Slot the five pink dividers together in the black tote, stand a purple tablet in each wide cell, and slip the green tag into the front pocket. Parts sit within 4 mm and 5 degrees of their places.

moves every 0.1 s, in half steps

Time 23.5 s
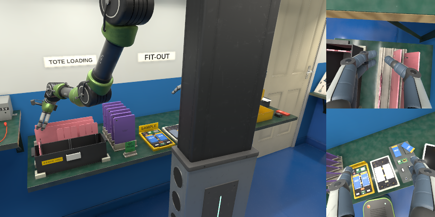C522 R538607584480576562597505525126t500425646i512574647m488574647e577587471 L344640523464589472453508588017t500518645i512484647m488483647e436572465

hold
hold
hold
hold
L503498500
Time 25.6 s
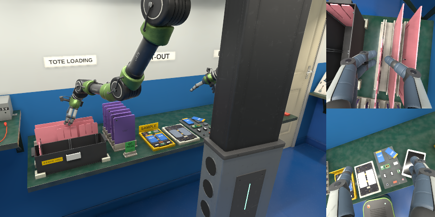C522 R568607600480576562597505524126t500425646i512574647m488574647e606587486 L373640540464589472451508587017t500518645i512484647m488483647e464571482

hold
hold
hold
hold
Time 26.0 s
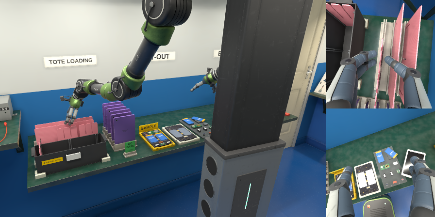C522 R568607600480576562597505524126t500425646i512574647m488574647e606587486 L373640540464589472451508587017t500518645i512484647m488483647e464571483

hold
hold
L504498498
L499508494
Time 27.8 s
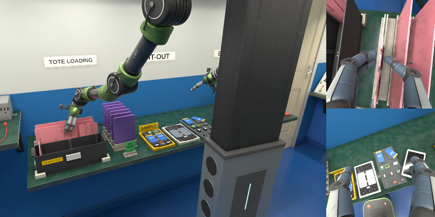C522 R568607600480576562597505524126t500425646i512574647m488574647e606587486 L371651539464589471450508586017t500518645i512484647m488483647e460568485

L506498499
Lt500495500i500505500m500506500
Lt500495500i500505500m500506500
Lt500495500i500505500m500506500
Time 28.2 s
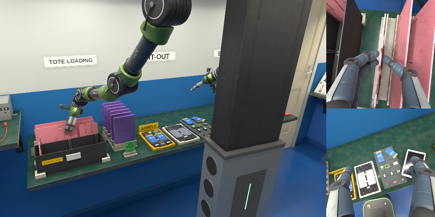C522 R568607600480576562597505524126t500425646i512574647m488574647e606587486 L372651539464589471450508586005t500511645i512489647m488490647e460568485

Lt500495500i500505500m500506500
Lt500495500i500505500m500505500
L502494497t500497499i500502499m500503499
L502482497t500493496i500505497m500506496
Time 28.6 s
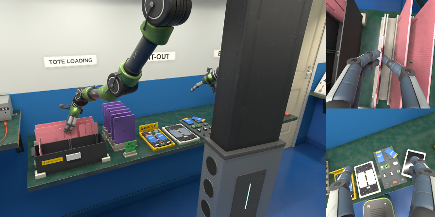C522 R568607600480576562597505524126t500425646i512574647m488574647e606587486 L372651539464589471450508586000t500509646i512492647m488492648e460568485

L502464497500502500500t500488493i500508495m500510494
L505438494500508500500i500509496
L508420486500516500500t500488494i500509496
L514406476500528500500t500489495m500510496
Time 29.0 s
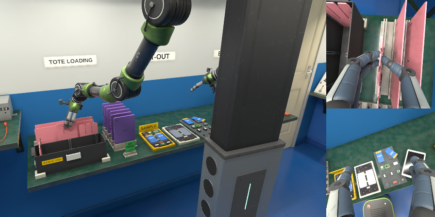C522 R567607600480576562597505524126t500425646i512574647m488574647e606587486 L372644538463589472453508588000t500508645i512492646m488493646e464571482

L519400467500538500500
L523398462500546500500
L524402460499550502500
L522412459499550502500
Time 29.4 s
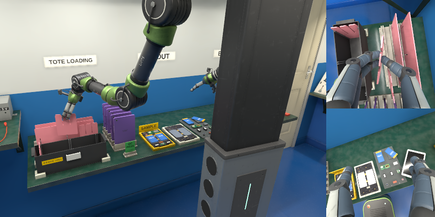C522 R568607599480576562597505524126t500425646i512574647m488574647e606587486 L375627532457589483477508597000t500508645i512492646m488493646e471578472

L522426459499550502500
L521446458500550500500
L522462456500552500500
L522478456500552500500
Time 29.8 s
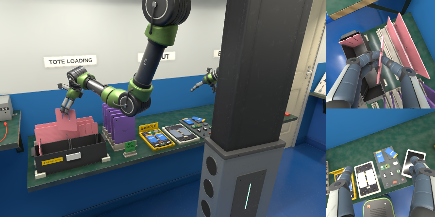C522 R568607600480576562597505524126t500425646i512574647m488574647e606587486 L378619527454589493500508600000t500508645i512492646m488493646e475581465

L522488456500552500500
L522496456500550500500
L521498458499550502500
L521500458499550502500
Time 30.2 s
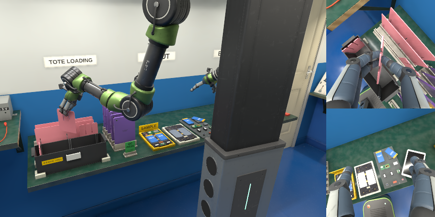C522 R568607599480576562597505524126t500425646i512574647m488574647e606587486 L381618520454588507531508595000t500508645i512492646m488493646e477583460

L522500459500552500500
L522500456500552500500
L522500456500550500500
L520502455500550500500
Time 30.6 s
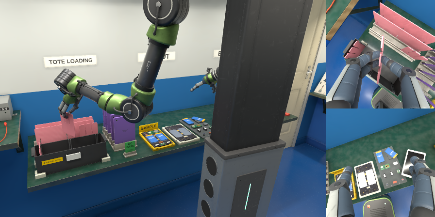C522 R568607600480576562597505524126t500425646i512574647m488574647e606587486 L385618514457588519556509583000t500508645i512492646m488493646e478583457

L522502456500550500500
L522502456500550500500
L521500458500550500500
L520500459500548500500
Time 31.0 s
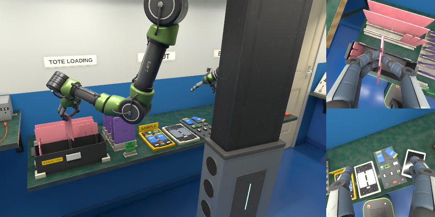C522 R568607599480576562597505524126t500425646i512574647m488574647e606587486 L388619507463588531576509565000t500508645i512492646m488493646e477583455

L516502464498542499500
L514508473498532499500
L509514482499520502500
L507518491499512502500
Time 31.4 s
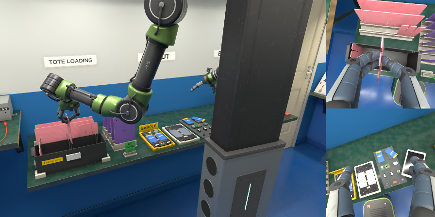C522 R567607599480576562597505524126t500425646i512574647m488574647e606587486 L389620504469588536585509552000t500508645i512492646m488493646e474583454

L504518495
L502512497
hold
hold
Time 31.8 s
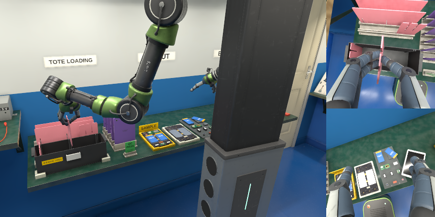C522 R567607600480576562597505524126t500425646i512574647m488574647e606587486 L390622503469588536586510549000t500508645i512492646m488493646e475583454

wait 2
L503504500
L503508500498500499500
L503512500
L501514498
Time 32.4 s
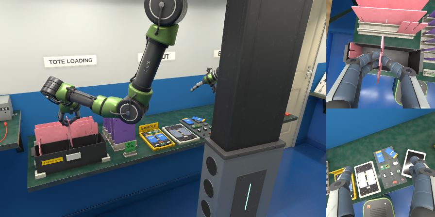C522 R568607599480576562597505524126t500425646i512574647m488574647e606587486 L390624503470588536586510549000t500508645i512492646m488493646e475583454

L501516498
L502518497499500502500
L504518498
L504516498
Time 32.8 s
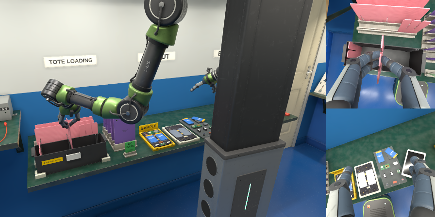C522 R567607599480576562597505524126t500425646i512574647m488574647e606587486 L390626503470589535586510549000t500508645i512492646m488493646e475583454

L503510500
hold
hold
hold
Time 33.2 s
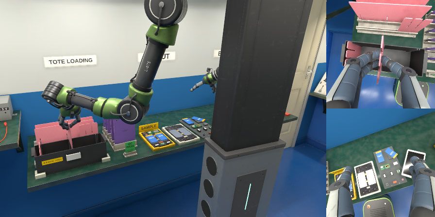C522 R568607599480576562597505524126t500425646i512574647m488574647e606587486 L390628503470589535586510549000t500508645i512492646m488493646e475583454

L501514498
L501534498
L502558497
L504574498
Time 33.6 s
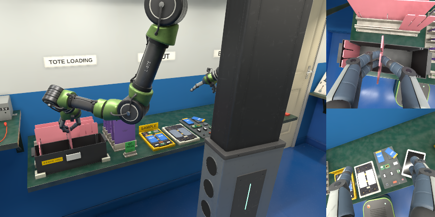C522 R568607599480576562597505524126t500425646i512574647m488574647e606587486 L390634503470589535586510549000t500508645i512492646m488493646e475583454

L504584498
L503586500
L503576500
L501562498
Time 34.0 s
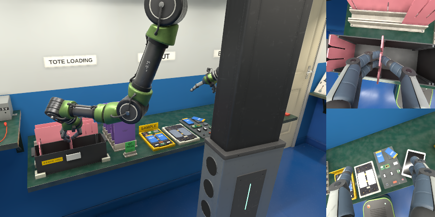C522 R567607599480576562597505524126t500425646i512574647m488574647e606587486 L390647503470589535586510549000t500508645i512492646m488493646e474583454

L502546497
L502532497
L504518498
hold
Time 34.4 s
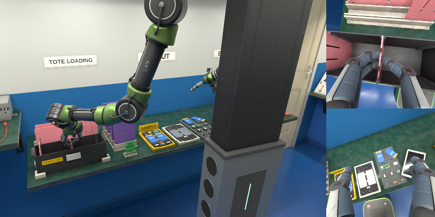C522 R567607600480576562597505524126t500425646i512574647m488574647e606587486 L390652503470589535586510549000t500508645i512492646m488493646e473582454

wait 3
Lt500495498i500505498m500506498
Lt500501500i500501500m500501500
Lt500502500i500498500m500498500
Lt500503500i500497500m500497500
Lt500503500i500496500m500496500
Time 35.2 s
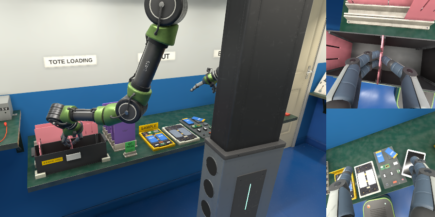C522 R568607599480576562597505524126t500425646i512574647m488574647e606587486 L390652503469589535586510549002t500510645i512491646m488491647e473582454

Lt500507500i500493500m500492500
hold
Lm500495500
L501498498
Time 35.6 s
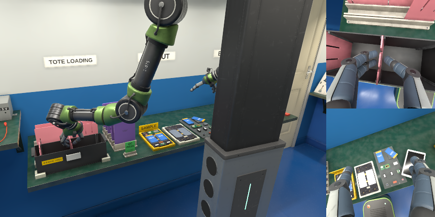C522 R568607600480576562597505524126t500425646i512574647m488574647e606587486 L390652503469589535586510549015t500516645i512485646m488484647e473582454

Lt500501501
hold
hold
L501494498
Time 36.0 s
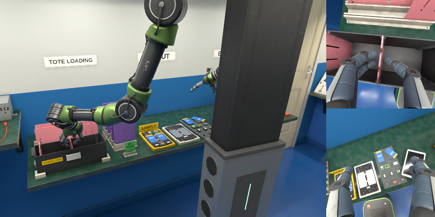C522 R567607599480576562597505524126t500425646i512574647m488574647e606587486 L390653503470589535586510549017t500517646i512484646m488484647e473582454

L503490500
L503480500
L503472500
L501462498
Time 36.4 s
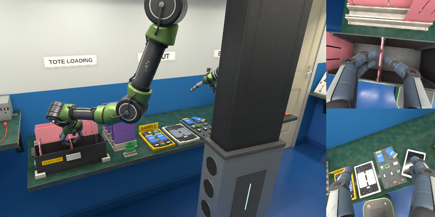C522 R567607599480576562597505524126t500425646i512574647m488574647e606587486 L390650503469589535586510549017t500517646i512484646m488484647e474582454

L501456498
L502458504500494500500
L502466514501480498500
L501476524501466498500
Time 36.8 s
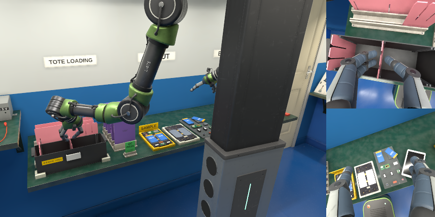C522 R567607599480576562597505524126t500425646i512574647m488574647e606587486 L390644504468589533584510554017t500517646i512484646m488484647e475583454

L499480533503456500500
L497482536502450501500
L497482539502448501500
L497482539502448501500
